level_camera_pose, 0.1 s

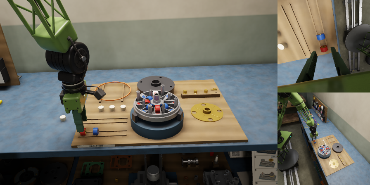R -205 487 619, 0 100 0, 2 0 -100, 43. Base. Camera 538, -2 51 86, 100 4 0
R449622405500600500502500400043 B500500500

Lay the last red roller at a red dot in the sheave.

R449623405500600500501500400040
